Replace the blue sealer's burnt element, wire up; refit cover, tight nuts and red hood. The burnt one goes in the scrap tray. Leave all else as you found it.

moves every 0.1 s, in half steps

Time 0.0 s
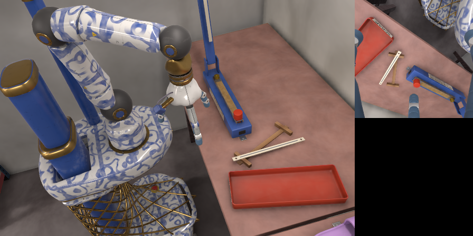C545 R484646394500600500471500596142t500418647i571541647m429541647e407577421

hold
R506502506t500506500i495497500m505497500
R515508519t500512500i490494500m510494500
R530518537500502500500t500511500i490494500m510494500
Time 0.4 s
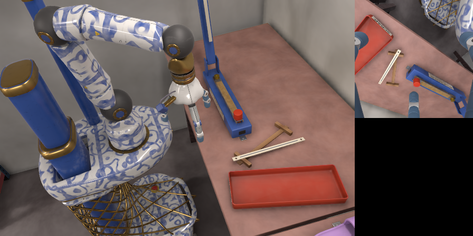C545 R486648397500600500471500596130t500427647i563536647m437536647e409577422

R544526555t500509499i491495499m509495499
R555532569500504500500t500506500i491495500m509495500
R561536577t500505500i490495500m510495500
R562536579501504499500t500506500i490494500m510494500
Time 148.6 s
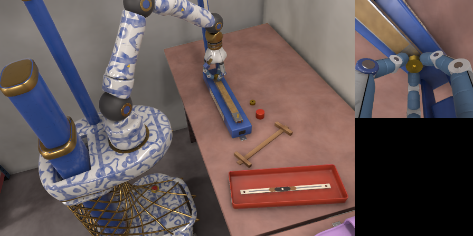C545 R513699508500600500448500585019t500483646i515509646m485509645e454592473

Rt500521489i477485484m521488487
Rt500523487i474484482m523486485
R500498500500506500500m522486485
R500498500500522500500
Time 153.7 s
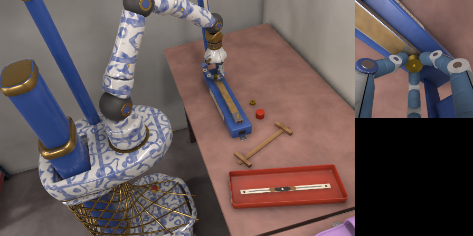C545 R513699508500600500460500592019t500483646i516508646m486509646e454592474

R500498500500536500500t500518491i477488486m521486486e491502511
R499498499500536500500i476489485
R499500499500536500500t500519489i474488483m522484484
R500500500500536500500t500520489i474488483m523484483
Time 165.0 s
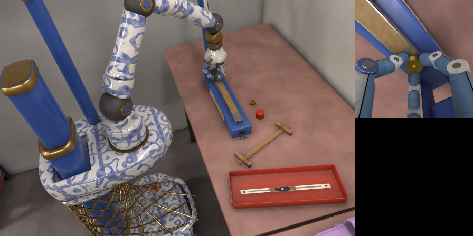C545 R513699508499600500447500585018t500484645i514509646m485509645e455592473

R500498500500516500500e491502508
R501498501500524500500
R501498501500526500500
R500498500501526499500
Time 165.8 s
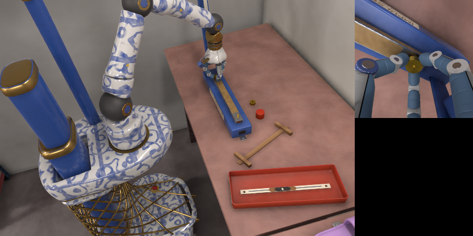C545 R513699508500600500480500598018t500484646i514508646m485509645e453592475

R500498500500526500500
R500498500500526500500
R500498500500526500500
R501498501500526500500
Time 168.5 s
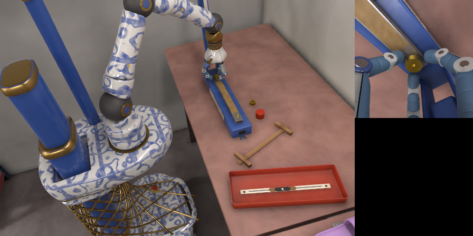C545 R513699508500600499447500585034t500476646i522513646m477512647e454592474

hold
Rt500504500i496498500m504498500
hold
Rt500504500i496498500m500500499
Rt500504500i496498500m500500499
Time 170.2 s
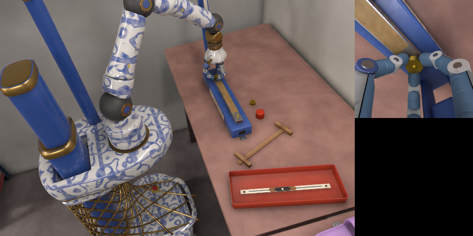C545 R513699508500600500449500586018t500484645i514509645m485509644e454592474

R500498500500514500500
R500498500500516500500
R500498500500518500500
R500498500500518500500
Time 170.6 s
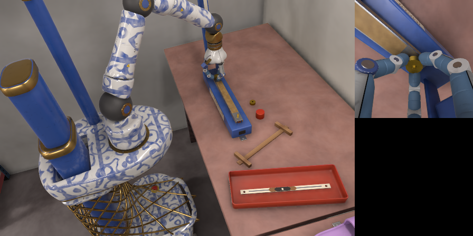C545 R513699508500600500459500591018t500484645i515508645m486510644e454592474

R500498500500516500500m521485485
R500498500500516500500
R500498500500518500500
R500498500500518500500
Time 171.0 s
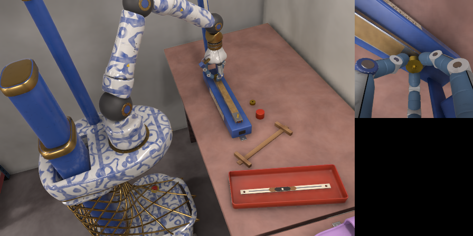C545 R513699508500600500470500595018t500484645i515508645m486510644e453592475

R500498500500516500500
R500498500500516500500
R500498500500518500500
R500498500500518500500m520484485
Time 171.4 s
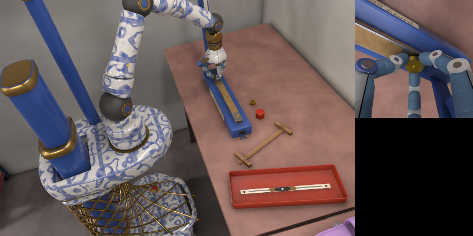C545 R513699508500600499482500598018t500484645i515507645m486510644e453592475

R500498500501516499500
R500498500501516499500e491502508
R500498500500516500500
R500498500500512500500
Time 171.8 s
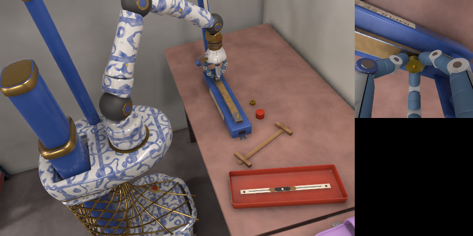C545 R513699508500600500493500600018t500484645i515507645m486510643e452593477

R500498500500508500500
R500498500500506500500
R500498500500506500500t501522487i470486478m519483485
R500498500500506500500
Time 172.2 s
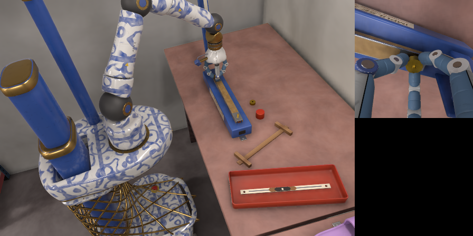C545 R513699508500600500498500600018t500484645i515507645m486509643e452593477

R500498500500508500500
R500498500500512500500
R500498500500514500500
R500498500500512500500
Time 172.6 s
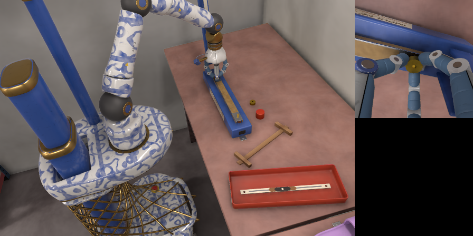C545 R513699508500600500505500600018t500484645i515507645m485509644e451593477

R500498500500508500500
R500498500500506500500
R500498500500506500500
R500498500500508500500t501522487m519482485
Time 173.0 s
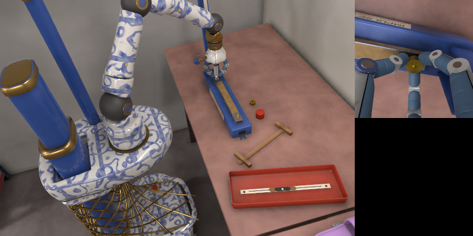C545 R513699508499600500510500600018t500484645i515507645m486509643e451593478

hold
hold
Rt501522487
Rt501522487m518481485
R500496500t501522487
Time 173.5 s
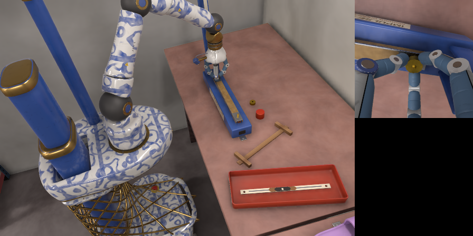C545 R513699508499600500512500599018t500484645i515507645m485509643e451593478

Rt501522487
Rt501522487i470486479
Rt501522487i471485479m520483485
Rt502522487
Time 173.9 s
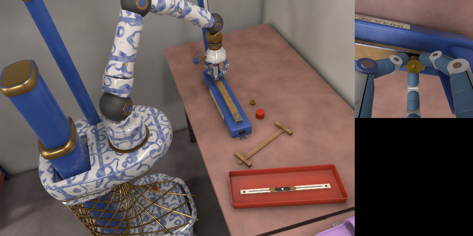C545 R513699508499600500512500599018t500484645i514508645m484508644e451593478

Rt502522487
Rt501512494i484492491m511491493
Rt500499500i499500500m501500500
Ri501500500m499500500
Rt500499500i501501500m499500500
R500498500t500499499i501501499m498500499
Rt500498499i501501499m498501499
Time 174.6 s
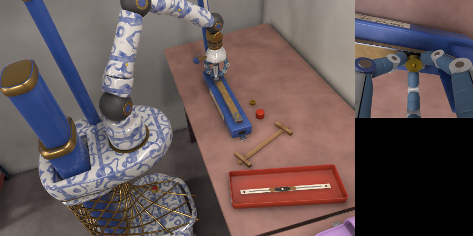C545 R513699508500600500512500599024t500480645i517510646m482509644e451593478

Ri501501499m498501500
Rt500499500m499500500
R500500500500480500500t500498501i502502500m500500501
R500500500500444500500t500497501i503502501m499501502
R500500500501418499500t500497501m498502502
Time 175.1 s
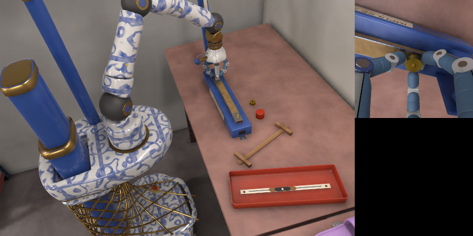C545 R513699508500600500494500600028t500478646i519511645m481510645e452593477

R499498499501410499500i502501501m498502502
R499498499500428500500
R500500500500464500500t500499501m499501501
hold
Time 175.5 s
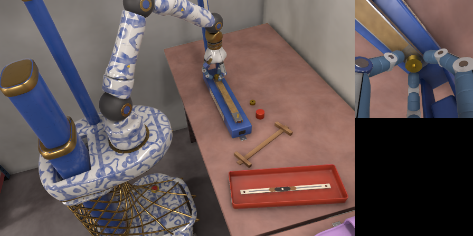C545 R513699508500600500447500585033t500476646i521512646m479512646e454592473

hold
hold
Rt500506500i496498500m505498500
hold
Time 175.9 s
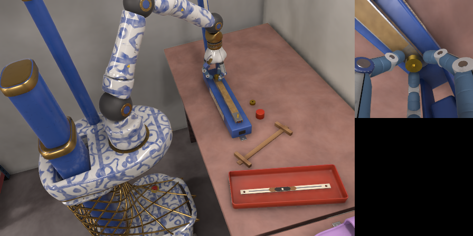C545 R513699508500600500447500585029t500478647i519511646m481511647e454592473

Rt500506500i496498500m505497500
Rt500506500i496497500m505497500
Rt500501500i496497500m505497500
Rt500500499i496497500m500499499
Rt500511495i489494494m512493493
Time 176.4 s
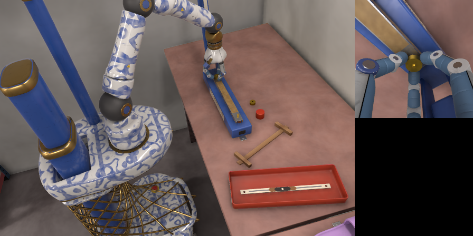C545 R513699508500600500448500585022t500481647i516509647m484509648e454592473

Rt500521490i478488486m523487485
Rt500524487i475486482m527484481
Rt500519490i480488486m523487486
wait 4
R500498500500504500500
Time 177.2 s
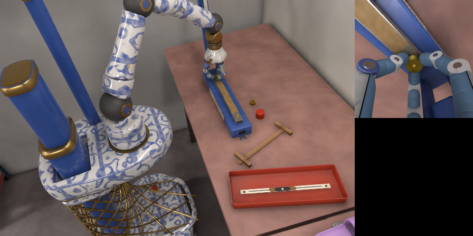C545 R513699508500600500448500585018t500483646i515509646m485509646e454592473

R500498500500510500500
R500498500500514500500
R500498500500516500500
R499498501500516500500
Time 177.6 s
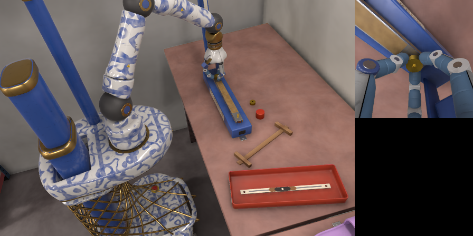C545 R513699508500600500457500590018t500483646i516508646m487510646e454592474

R499498501500518500500i478489486m520485486
R500498500500518500500e494502508
R500498500500516500500t500521489i474489484m522483484
R497498500500516500500t500523487i471488481m524480481
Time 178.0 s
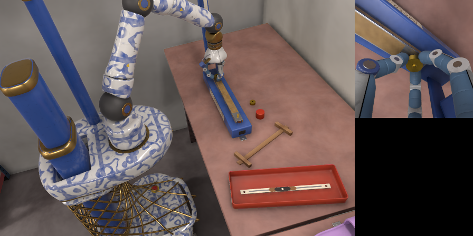C545 R513699508500600500468500595018t500483647i517507646m488510646e453592475

R497498500501518501500t500526485i468487478m526479479
R497498500501516501500
R500498500500510500500m526478478
R499498501500506500500i468488478
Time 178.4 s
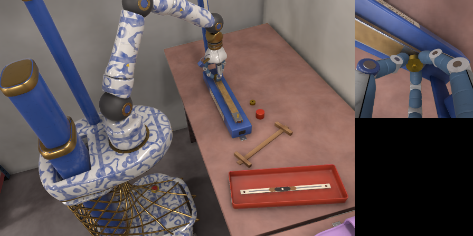C545 R513699508500600500477500597018t500484646i517506646m488511646e453592475

R497498500500506500500m524477479
R497498500500508500500
R497498500500508500500i467489478m524476479
R497498500500506500500
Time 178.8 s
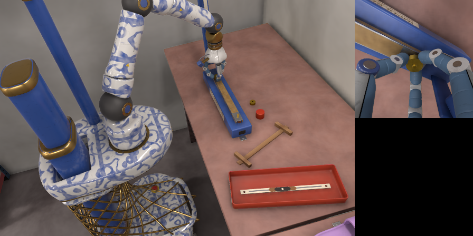C545 R513699508500600500481500598018t500484646i517506646m488511646e453592476

R497498500500506500500
R497498500500506500500i466490478m523475479
R497498500501508501500
R497498500501508501500
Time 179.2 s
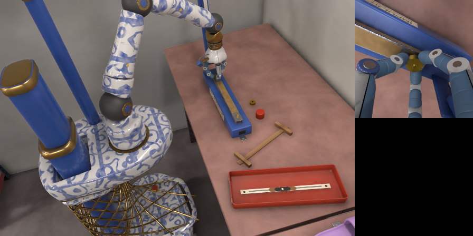C545 R513699508500600500485500599018t500484646i517506646m488511646e453592476

R497498500500508500500t501525485i466491477m523474479
R497498500500508500500
hold
R499498501500506500500
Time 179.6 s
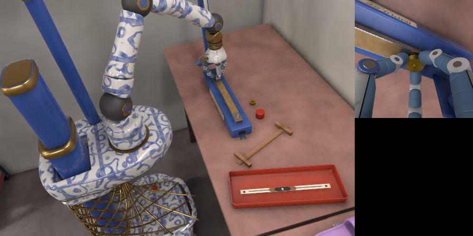C545 R513699508500600500488500599018t500484646i516507646m488510646e452592476

R500500500500500500500t501525485i465492477m522473478
hold
hold
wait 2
Rt501516492i479492488m517485488
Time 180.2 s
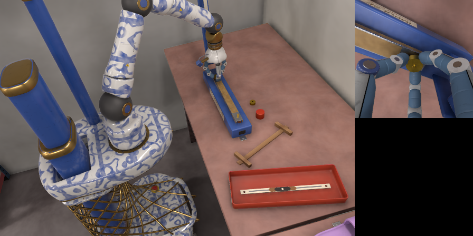C545 R513699508500600500487500599018t500484646i516507646m487510646e452592476

Rt500503499i496499499m503497499
Rt500499500i500501500m499500500
Rt500499500i500501500m498500500
Rt500498499i500501499m498500499
Rt500498500i501502500m497500500
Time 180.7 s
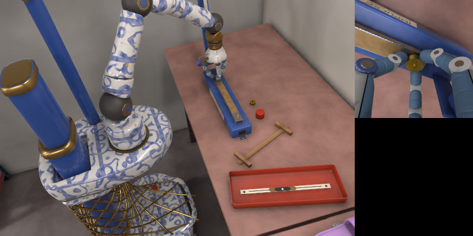C545 R513699508500600500488500599023t500481646i519507646m486512646e452592476

Rt500492500i505505500m492502500
Rt500490500i506507500m491502500
Rt500490500i504504500m494502500
Rt500494500i501502500
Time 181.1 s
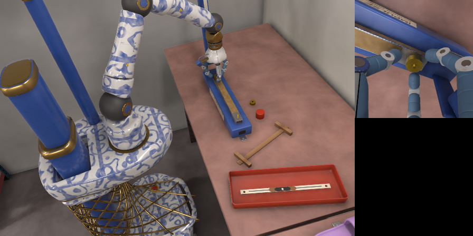C545 R513699508500600500488500599040t500471646i524513646m477514646e452592476

R500492500m499500500
R500478500
R507466493t500503500
R526460475500498500500
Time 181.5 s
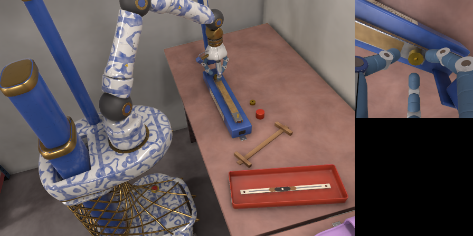C545 R514694507500600500488500599040t500471646i523514646m477514646e452591474

R546464456500496500500t500503500
R566480439500496500500
R578496431500496500500
R583502425500496500500
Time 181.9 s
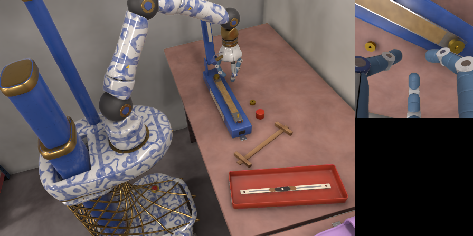C545 R529690494500600500485500599038t500473646i523514646m477514646e458592470

R582506424500496500500
R578516428500496500500e554530490
R568538438499496499500
R547564457500496497500
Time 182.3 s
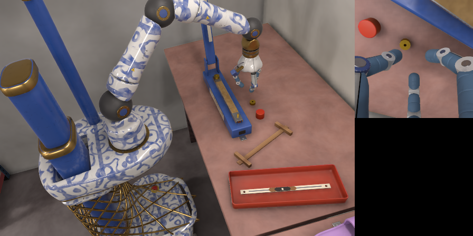C545 R544696479500600500482500598038t500473646i523514646m477514646e470598467

R527574476501496499500
R510562490
R501540499
R499516501
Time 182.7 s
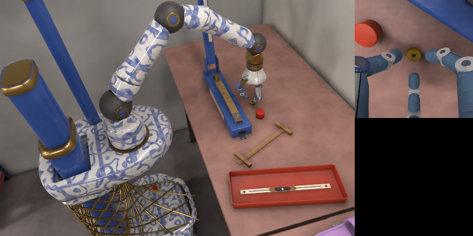C545 R546708477499600500480499598038t500473646i523514646m477514646e477604467

R500504500
hold
hold
R499512501
R500528500
